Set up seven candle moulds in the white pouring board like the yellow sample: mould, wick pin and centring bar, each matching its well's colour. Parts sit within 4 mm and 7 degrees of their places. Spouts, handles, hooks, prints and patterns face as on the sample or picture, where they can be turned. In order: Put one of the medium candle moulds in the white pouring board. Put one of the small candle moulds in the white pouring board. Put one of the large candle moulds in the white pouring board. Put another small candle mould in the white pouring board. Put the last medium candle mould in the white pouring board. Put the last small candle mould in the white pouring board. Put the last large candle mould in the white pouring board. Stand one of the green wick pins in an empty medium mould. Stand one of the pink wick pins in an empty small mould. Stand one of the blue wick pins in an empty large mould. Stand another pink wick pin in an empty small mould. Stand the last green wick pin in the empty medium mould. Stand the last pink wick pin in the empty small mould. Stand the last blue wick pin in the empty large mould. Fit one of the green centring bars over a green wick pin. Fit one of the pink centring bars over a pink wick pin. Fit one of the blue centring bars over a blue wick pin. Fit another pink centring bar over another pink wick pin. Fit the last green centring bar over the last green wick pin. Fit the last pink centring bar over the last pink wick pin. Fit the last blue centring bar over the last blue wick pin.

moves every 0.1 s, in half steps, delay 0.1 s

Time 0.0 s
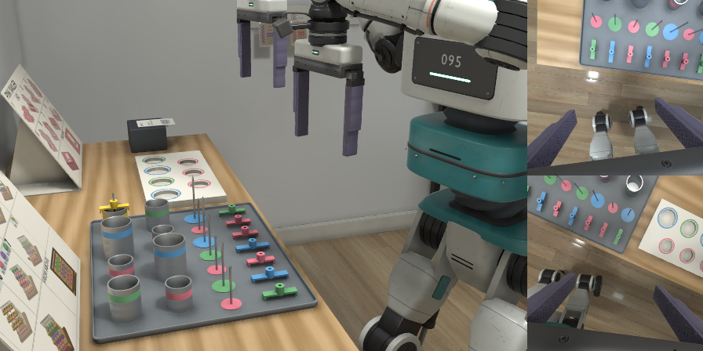C520 R498560562500600500448500585128e535493627 L525574493500600500447500585128e583521447

hold
B505500502
B516500509
B531500517
B545501524
R496502496 B554502529
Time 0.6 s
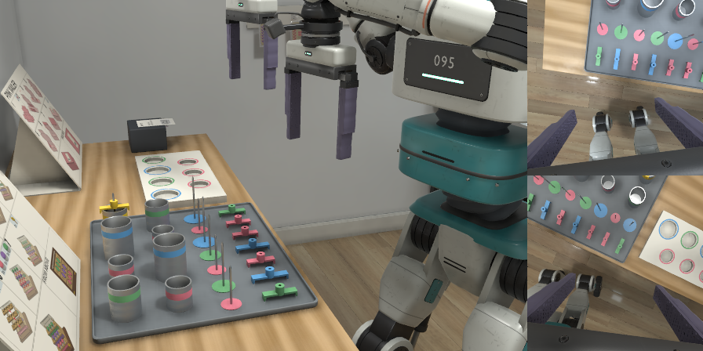C520 R487560550500600500444500583128e522493617 L518574482500600500444500583128e578521438

B557502531
L501500499 B554501530
B546501525
B534501519
B519500511
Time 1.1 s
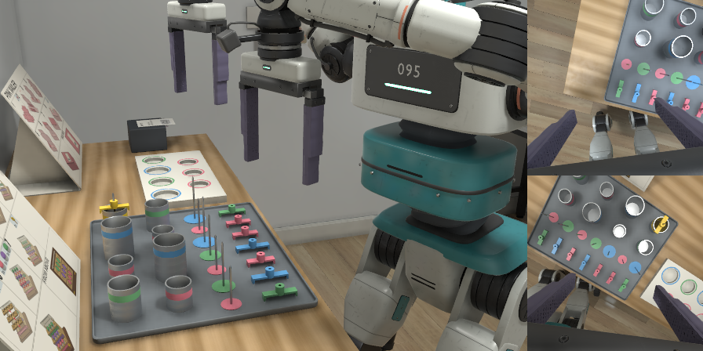C520 R465560521500600500436500577128e493493591 L503574456500600500435500576128e567521419

R504498504 L503498503
hold
hold
hold
hold
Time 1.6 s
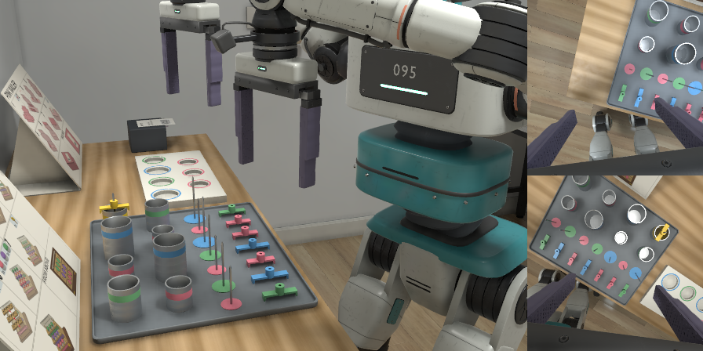C520 R465560520500600500435500576128e492493590 L503574455500600500435500576128e567521419

hold
hold
hold
R496500504500504500500
R489496515499510501500
R480494526497518503500
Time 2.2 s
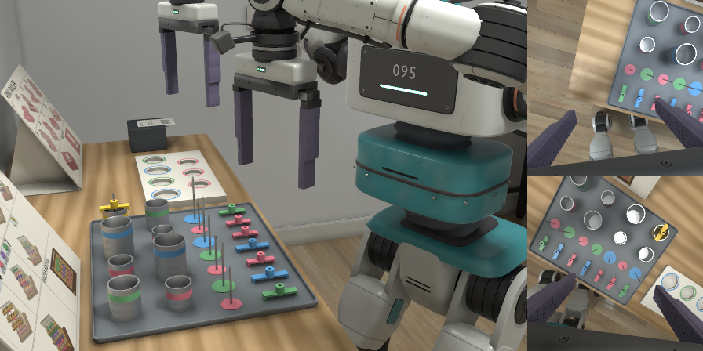C520 R464559521500600500438500578128e492493591 L503574455500600500435500576128e567521418

R474494537497526503500
R468494548496534504500
R464494556496542504500
R461498564494546503500
R461504570493552501500
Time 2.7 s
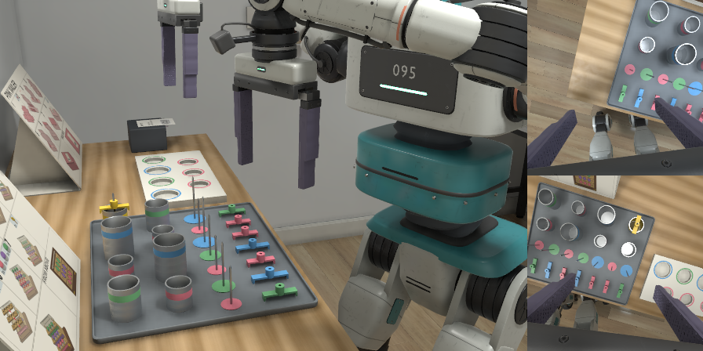C520 R455558535496600495468503595128e495499603 L503574455500600500435500576128e567521418

R465512575492556500500
R468522575492558497500
R472532571492560494500e504560553
R475540565492560491500e500568548
R480550556492558488500e496574541
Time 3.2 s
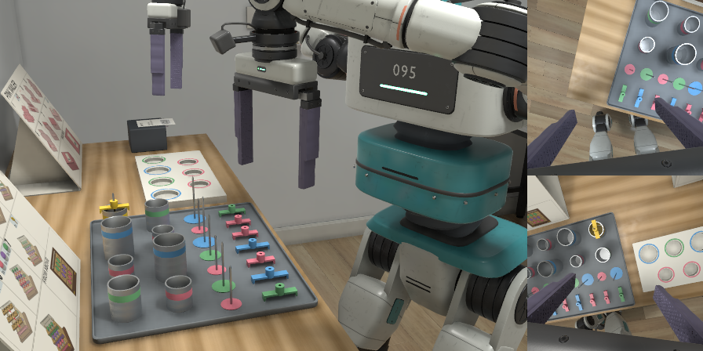C520 R447565554496599488523512597128e497514618 L503574455500600500435500576128e567521418

R485558543495556486500e491572529
R490564528497554484500e485574519
R494564511497552484500e480576510
R496564496499546484500e473576500
R497562481502542485500e465574488
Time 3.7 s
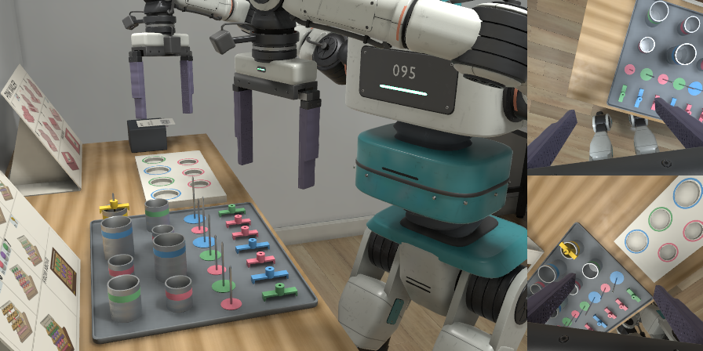C520 R444582560504599483568510573128e493535623 L503574455500600500435500576128e567521418

R496556469505538488500e462566478
R496548460506534489500
R498540456509530492500e458548465
R497532452510526496500e461534460 Le500496500
R496524450510524499500e463524458
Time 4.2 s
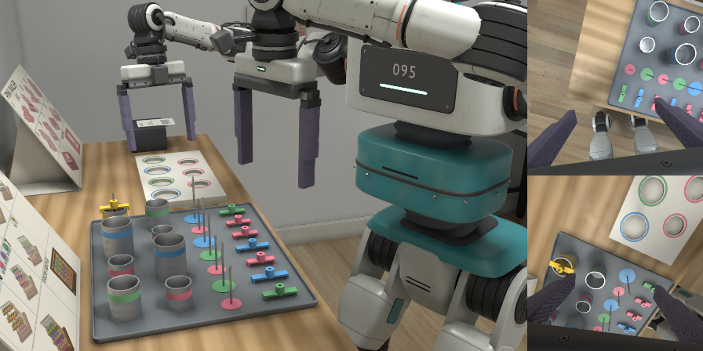C520 R443594550509599488587498549128e482549614 L503574455500600500435500576128e567521418

R494514452510522502500e464516457
R495508456511518503500e470510460
R494504460510516505500e472504460
R493500466508514506500e478500466
R494498473507512507500e482496471
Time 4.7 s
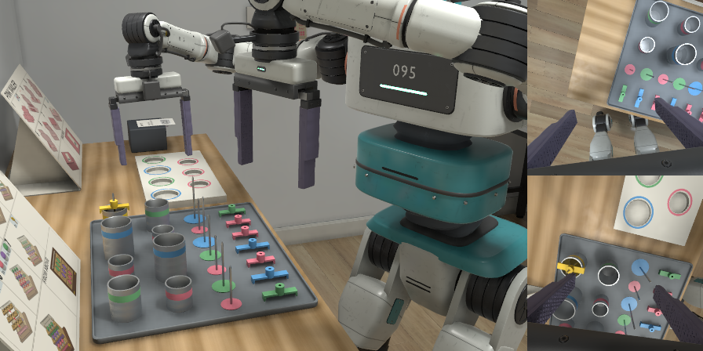C520 R441597538504600496594497533128e474551603 L503574455500600500435500576128e567521418

R496498477507508507500e486498475
R497498484504506504500e490496482
R499498490503504503500
R499498496
hold
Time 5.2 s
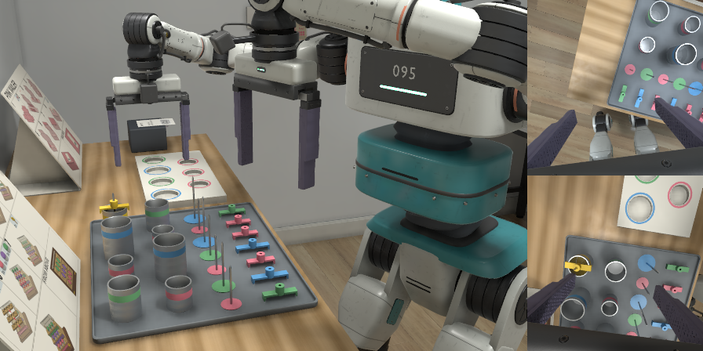C520 R441596534500600500596500528128e471551599 L503574455500600500435500576128e567521419

hold
R500498500500500500460
R500486500500500500460
R500476500500500500460
R500486500500500500460
R500506500500500500469
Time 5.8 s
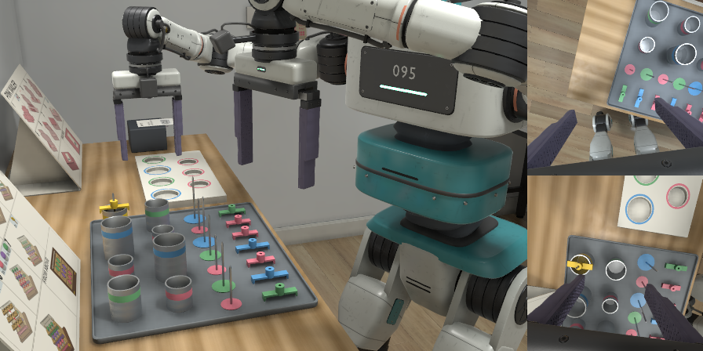C520 R441593534500600500596500528088e471550598 L503574455500600500435500576128e567521419

R500538500
R500564500
R500578500
R500578500
R500562500
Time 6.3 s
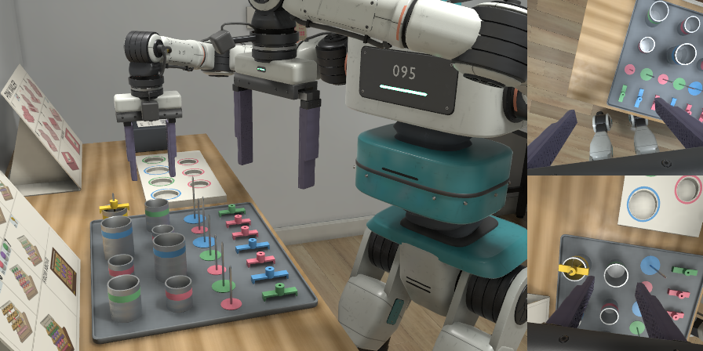C520 R441609534500600500596500528067e473554601 L503574455500600500435500576128e567521419

R500540500
R500518500
hold
R500500500
hold
R500502500
R501510499
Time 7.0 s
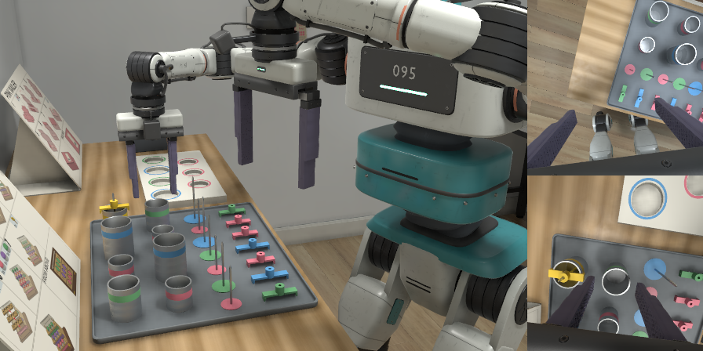C520 R441614534500600500596500528067e473555601 L503574455500600500435500576128e567521419

R503522500
R503536500
R501542501
R500534500
R500522500
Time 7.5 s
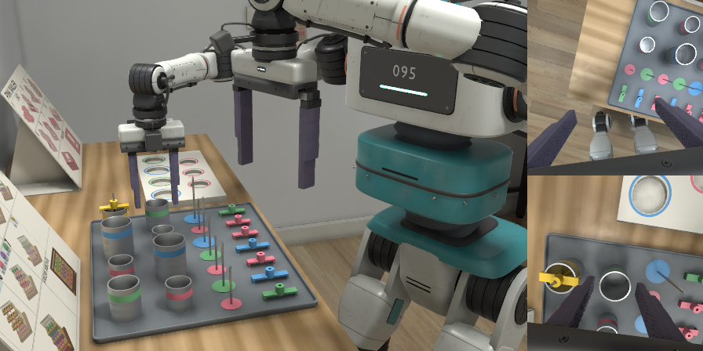C520 R441621534500600500596500528067e474556602 L503574455500600500435500576128e567521419

R500510500
hold
hold
R500500500500500500474
hold
hold
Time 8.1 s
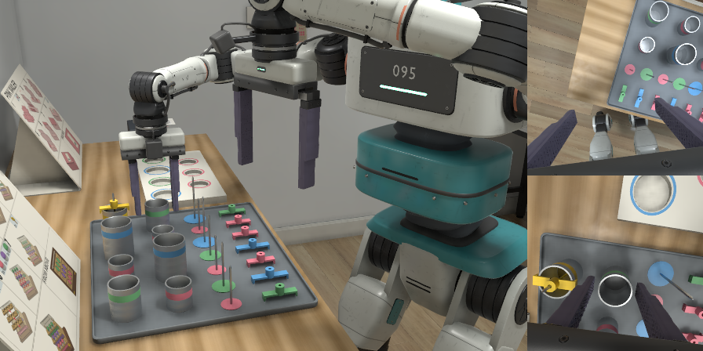C520 R441624534500600500596500528066e474557602 L503574455500600500435500576128e567521419

hold
hold
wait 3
R500484500 L507500496
R500468506 L516500491
R493462528 L526500484
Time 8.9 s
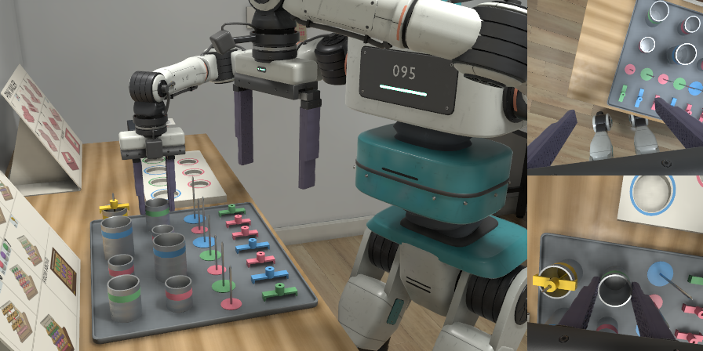C520 R441622534500600500596500528050e474556602 L504574455500600500435500576128e568521417

R487466555 L532500479
R483478583 L540500475
R480488601 L547500471
R479494608 L556500466
R477496609 L562500461
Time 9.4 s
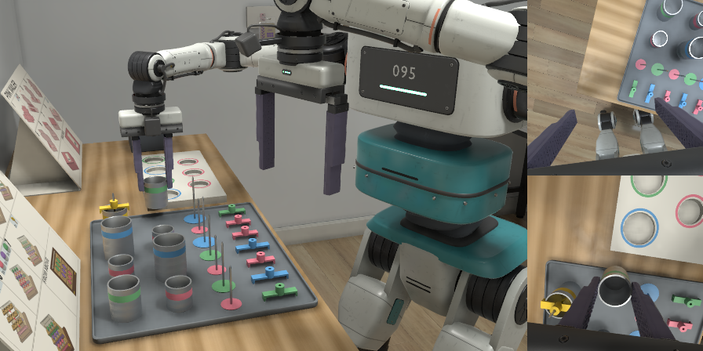C520 R437616554500600500596500528050e484549616 L514574448499600500435500576128e579522408

R477496609 L565500458
R476496608 L566500460
R477498609 L566500460
R479498608 L566500460e571506474
R479496608e529488520 L567500458e572506478
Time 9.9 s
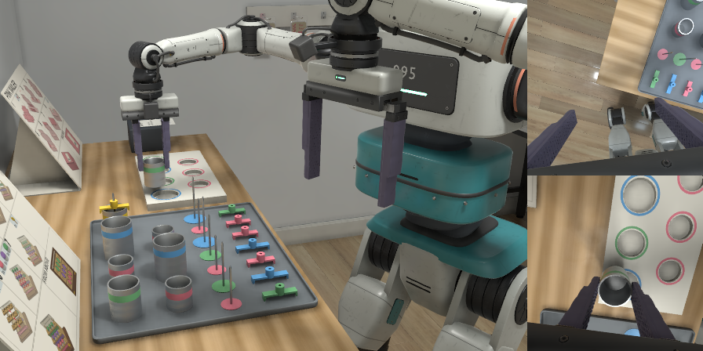C520 R431615584500600500596500528050e495541625 L531574437499600500435499576128e597525399

R477496609 L566498457e572510481
R477498609 L565500458e570512485
R477498609 L562500461
R476498608 L557500465
R477500606 L550500469
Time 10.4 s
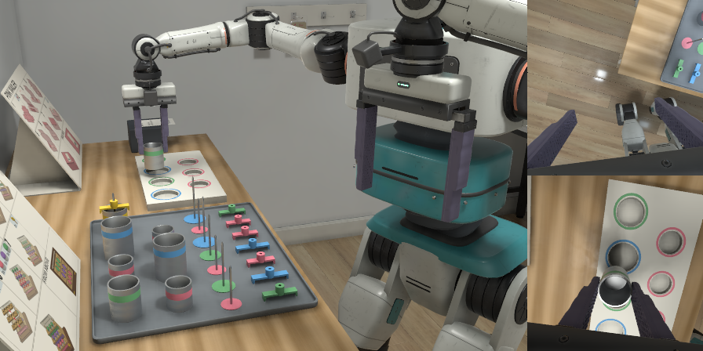C520 R426615611500600499596500528050e499540628 L547574426499600500435499576128e613527395

R479504602 L543500473
R479506594 L537500478
R485510570 L528500483
R491512543 L519500488
R493508519 L510500493
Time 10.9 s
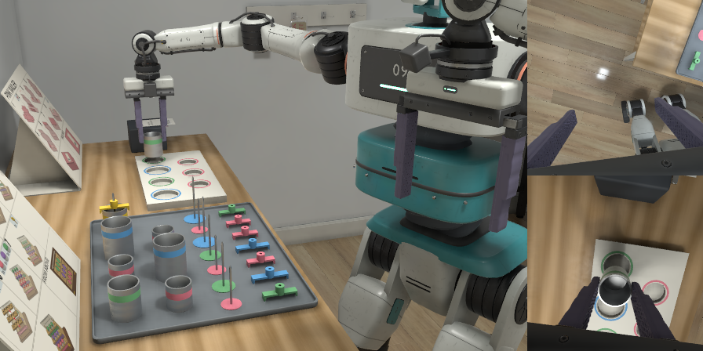C520 R421616638500600500596500527050e495542625 L559574419499600500435500576128e626531395

R497502505501500499500
hold
hold
R500510500
R500520503
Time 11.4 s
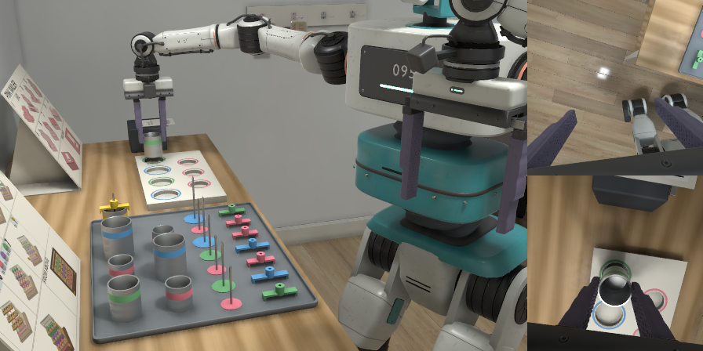C520 R421617639500600500596500528050e494542625 L560574419500600500435500576128e627531395

R500522503
R500520500
R499518499
R500516500500500500517
R500510500
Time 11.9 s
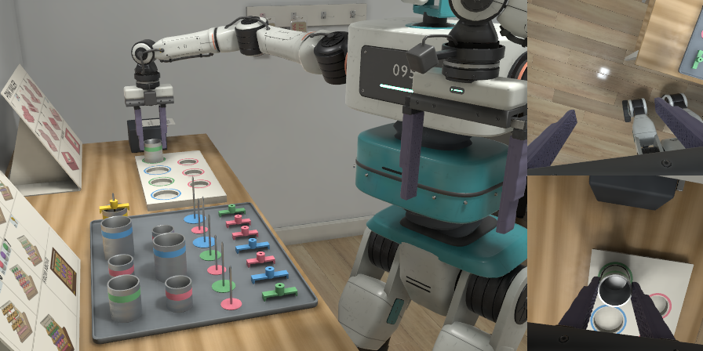C520 R421623640500600500596500528050e493543624 L560574419500600500435500576128e627531395

hold
hold
hold
hold
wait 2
R500484500
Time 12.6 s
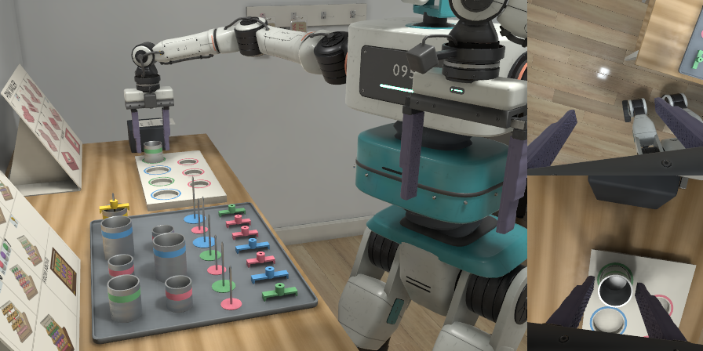C520 R421624640500600500596500528067e493543624 L560574419500600500435500576128e627531395

R502470493
R507466469
R513472443e526490517
R519480416e526492517
R524488398500500500493
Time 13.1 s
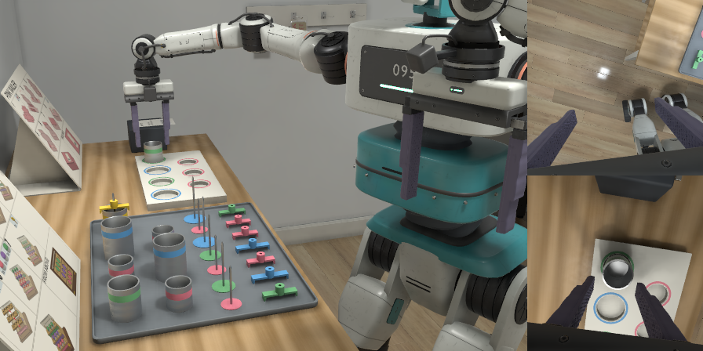C520 R422617631500600501596500528067e498541627 L560574419500600500435500576128e627531395

R526494391
R524496389
R524498389
R524500389
R524500389
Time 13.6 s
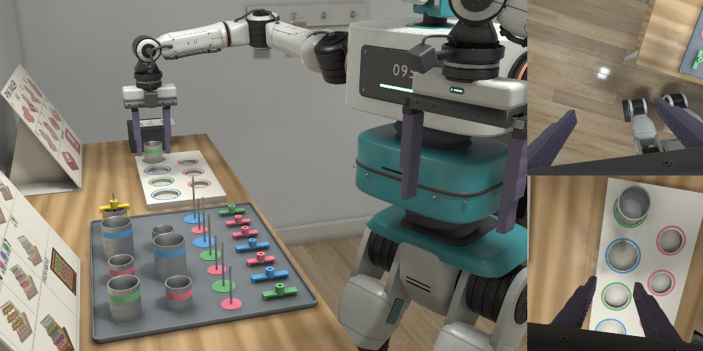C520 R429615601500600501596500528060e498540627 L560574419500600500435500576128e627531395

R526500391
R526500391497500500500
R524500389
R524500389
R524500389
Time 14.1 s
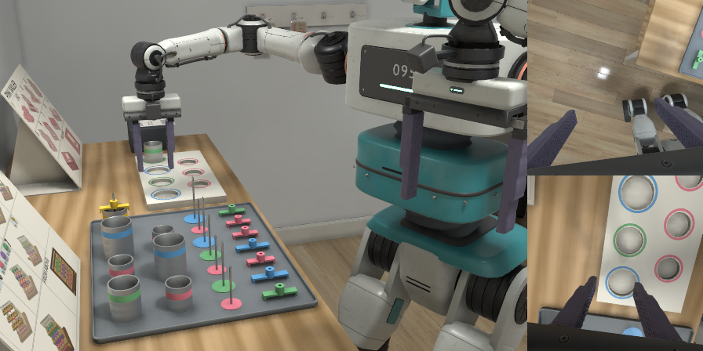C520 R434615574499600500596500527060e491543623 L560574419500600500435500576128e627531395

R524498389
R524498389
R524500389
R526500391e451524431
R526500391e453522421
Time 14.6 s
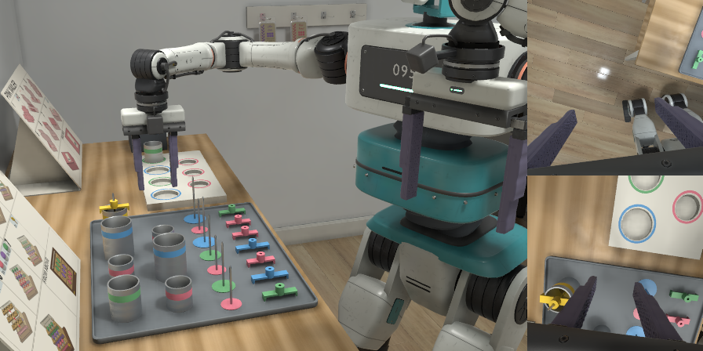C520 R441615541500600500596500527060e475554605 L560574419500600500435500576128e627531395

R523500391e458522417
R523506396e465524416
R522508405
R517512429
R511514455
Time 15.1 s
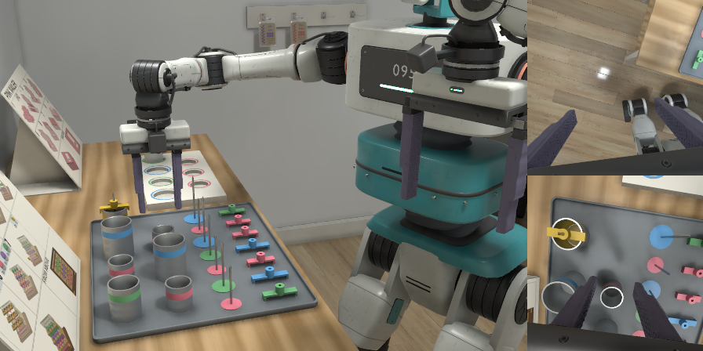C520 R447616513500600500596500528060e466559583 L560574418500600500435500576128e627531395

R504510480
R500504494
hold
hold
R500510500
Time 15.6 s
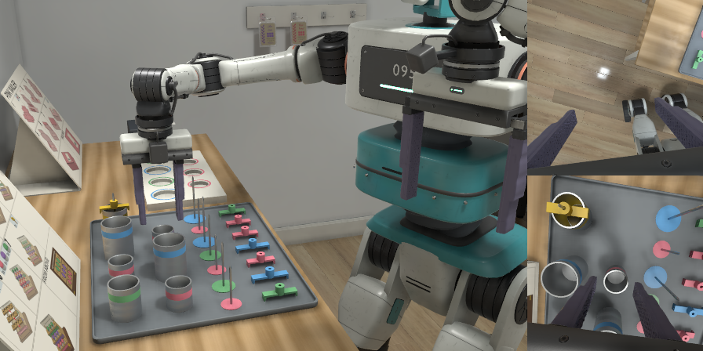C520 R448618509500600500596500527060e466560581 L560574419500600500435500576128e627531395

R503524500
R501536501
R500540500
R499534499
R500522500
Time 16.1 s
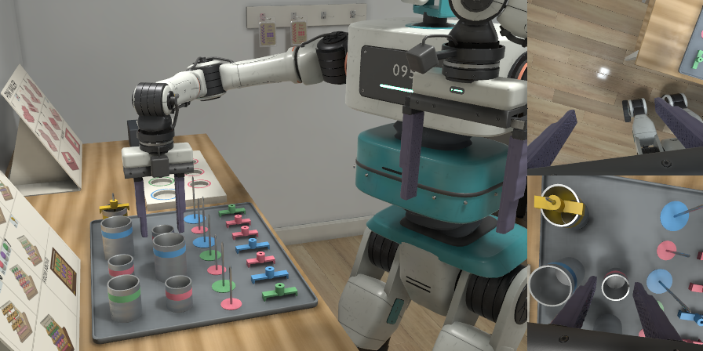C520 R448627509500600500596500527060e466563582 L560574419500600500435500576128e627531395

R500510500
hold
hold
R500500500500500500474
hold
hold
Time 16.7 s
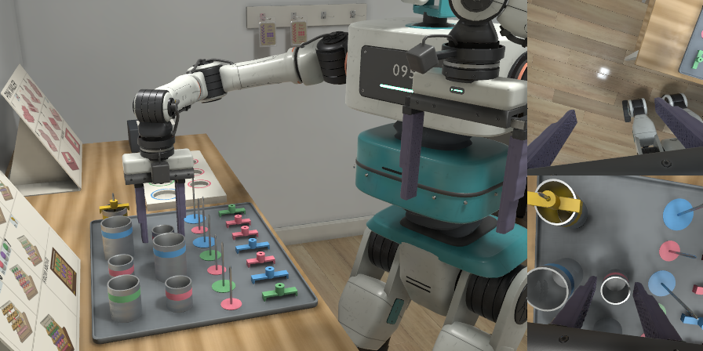C520 R448628509500600500596500528059e466564582 L560574419500600500435500576128e627531395

hold
hold
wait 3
R500484500
R500462500
R499436501
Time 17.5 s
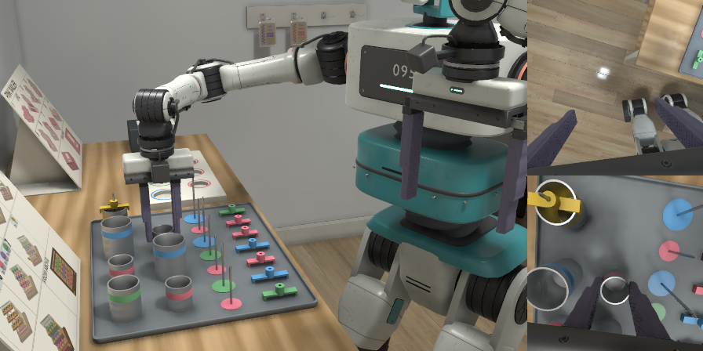C520 R448627509500600500596500528043e466563582 L560574419500600500435500576128e627531395

R500418506
R499420525
R499436550
R499456579
R496472600
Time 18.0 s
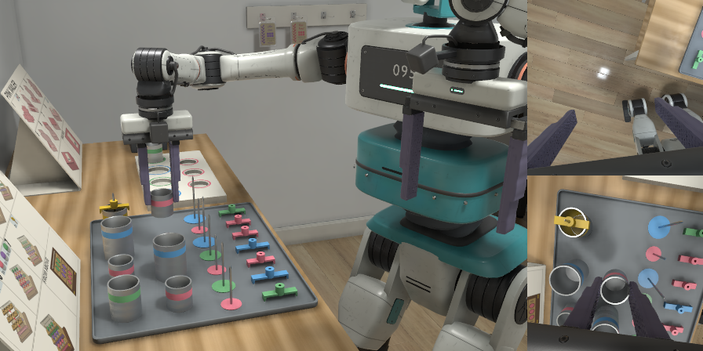C520 R448607516500600500596501528043e468556590 L560574418500600500435500576128e627531395

R496486609
R496496609
R497504610
R497508610
R497508610
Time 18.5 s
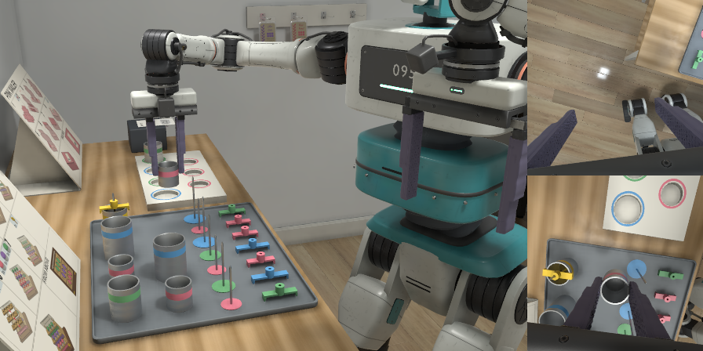C520 R447605546500600499596500528043e483548615 L560574419500600500435500576128e627531395

R496508609
R496508609e569470556
R497508610
R494506610
R497508610
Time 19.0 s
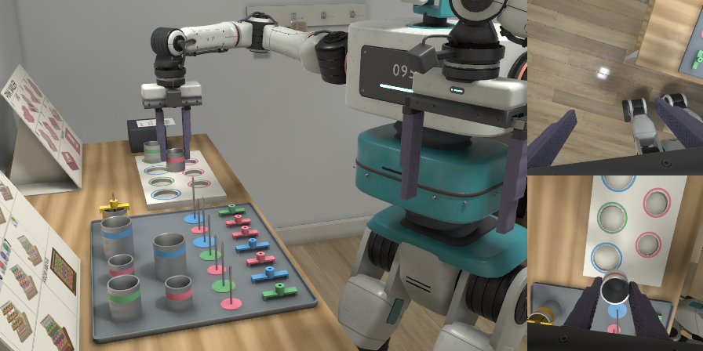C520 R447607573500600499596500528043e499541628 L560574419500600500435500576128e627531395

R496508609
R496508609
R497508610
R497510610e539496513
R496514609
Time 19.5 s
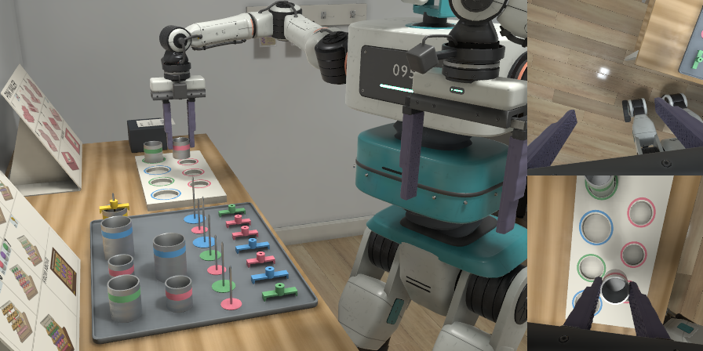C520 R446610606500600499596500527043e516535635 L560574419500600500435500576128e627531395

R494518607
R496528600
R497536586
R497538556
R498532528
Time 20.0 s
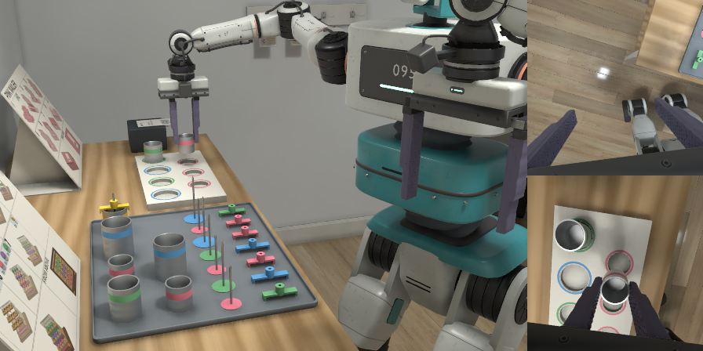C520 R446617633500600499596500527043e519535636 L560574419500600500435500576128e627531395

R500518508
hold
R500500500
R500500500
R500502500
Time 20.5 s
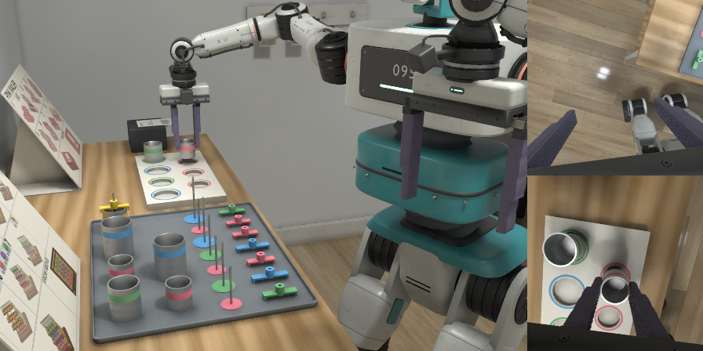C520 R445620635500600500596500527043e519536636 L560574419500600500435500576128e627531395

R500510500
R499520501
R499522501
R500520500e496514501
R500520500e496514501
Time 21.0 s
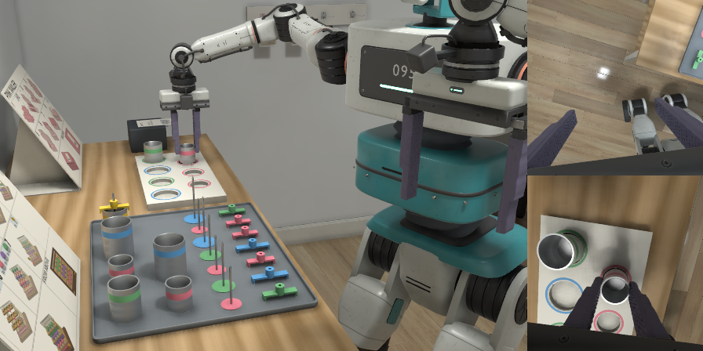C520 R445625635500600500596500527043e518537636 L560574419500600500435500576128e627531395

R499516499500500500517e493502498
R500510500e496498498
hold
hold
hold
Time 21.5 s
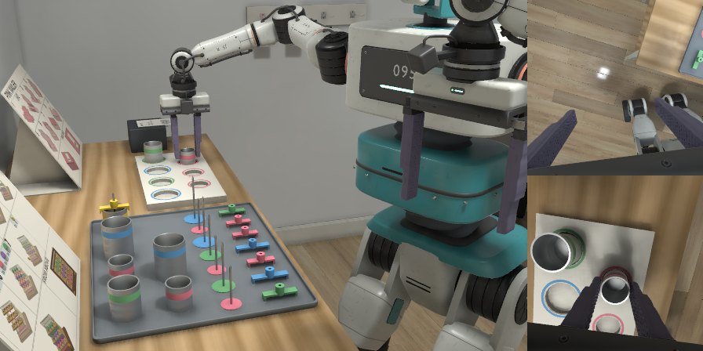C520 R445627635500600500596500527060e517538636 L560574419500600500435500576128e627531395

hold
hold
hold
R500484500500500500514
R500466497
R499452487
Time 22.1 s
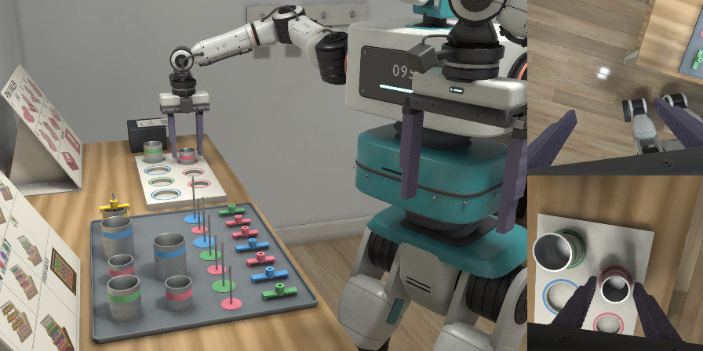C520 R445624635500600500596500527068e518537636 L560574419500600500435500576128e627531395

R497446473
R493452444
R490462417e486504496
R487474402
R486482394
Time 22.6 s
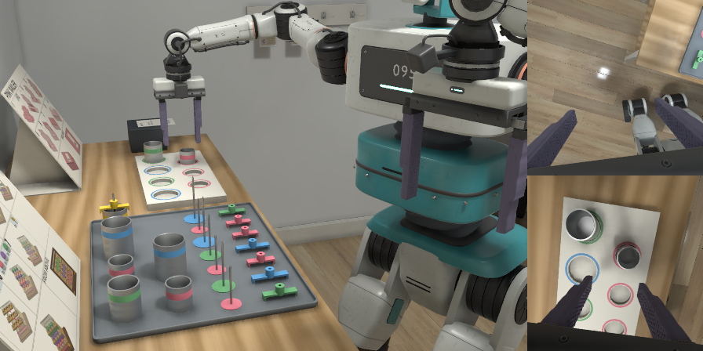C520 R443612618500600500596500527074e516536635 L560574419500600500435500576128e627531395

R487490393
R486492392
R486494392
R487494393
R487494393
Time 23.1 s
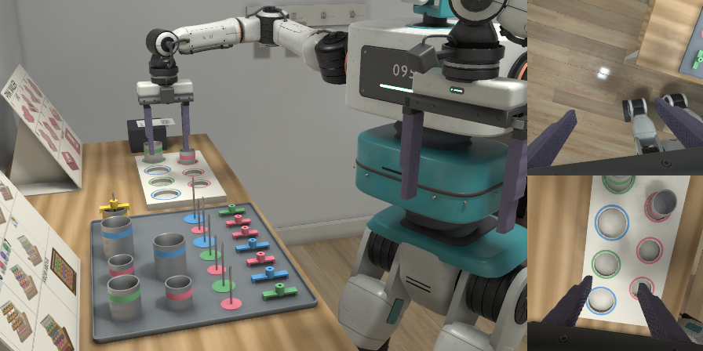C520 R439610589500600500596500527074e502539629 L560574419500600500435500576128e627531395

R486494392
R486494392
R487494393
R486494394
R486494392
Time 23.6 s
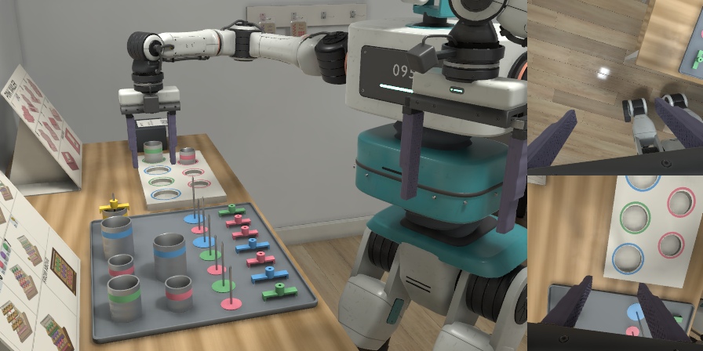C520 R435608559500600500596500527074e483548615 L560574419500600500435500576128e627531395

R486494392
R486494392e445520418
R486494392
R487494393
R487498393
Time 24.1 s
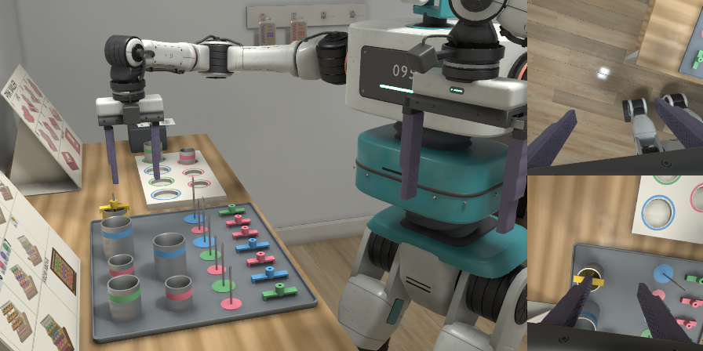C520 R431607532501600500596499527074e471553597 L560574419500600500435500576128e627531395

R486500394
R487506399
R488514409
R491520436
R495522464
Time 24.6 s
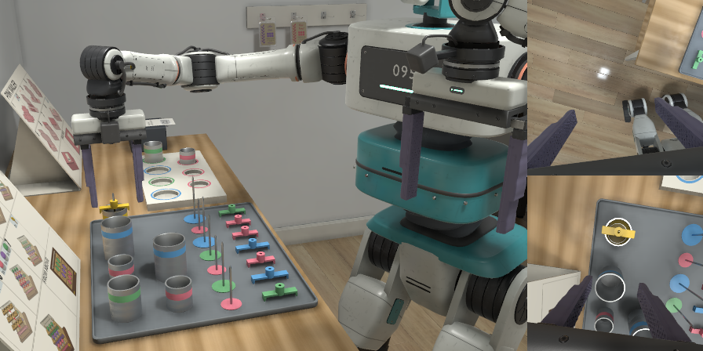C520 R427609505501600501596499527074e463556569 L560574418500600500435500576128e627531395

R498514486
hold
hold
R500500500
R500502500
R501512501
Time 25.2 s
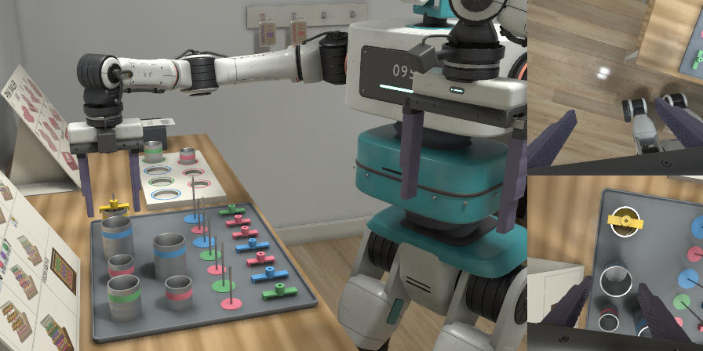C520 R427611503500600500596500528074e463557567 L560574419500600500435500576128e627531395

R503524503
R501536501
R500542500
R500536500
R500524500
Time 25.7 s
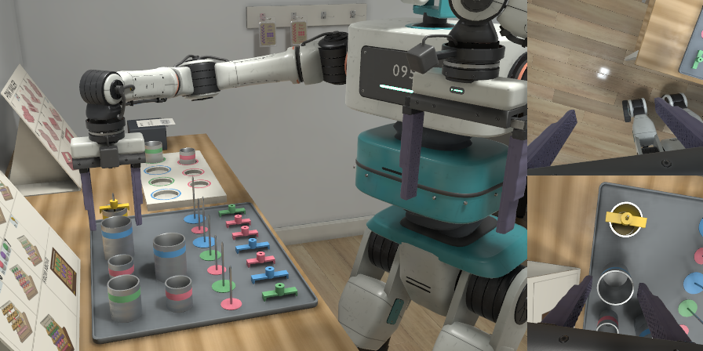C520 R427620503500600500596500528074e463560568 L560574419500600500435500576128e627531395

R500510500
hold
hold
R500500500500500500474
hold
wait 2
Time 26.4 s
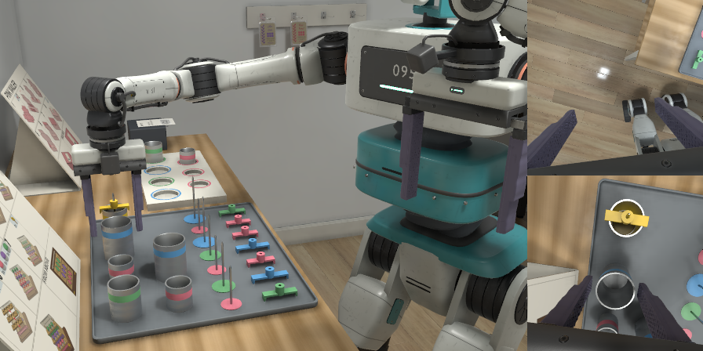C520 R427621503500600500596500528068e463561568 L560574419500600500435500576128e627531395

hold
hold
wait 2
R500484500
R500462500
R500434500
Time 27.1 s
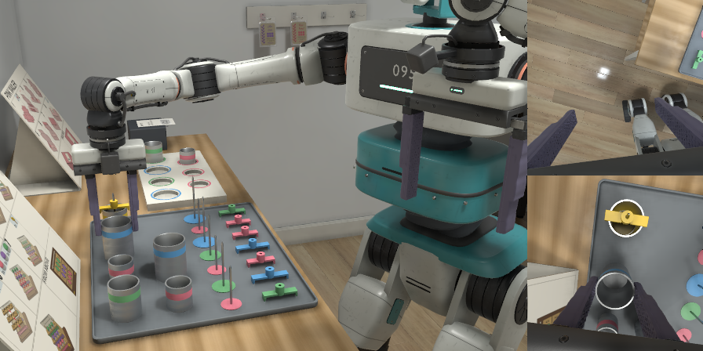C520 R427620503500600500596500528057e463560568 L559574419500600500435500576128e627531395

R500414500
R501408507
R499416520e497454508
R499434550e501456540
R499452576
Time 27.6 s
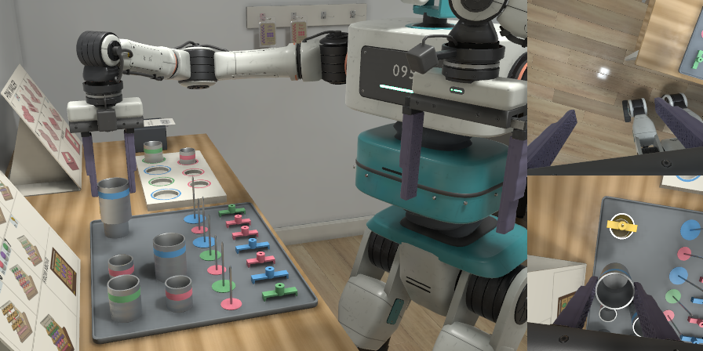C520 R427597506500600500596500528057e463549571 L560574418500600500435500576128e627531395

R499472595
R499488603
R498500609
R498506609
R500510608
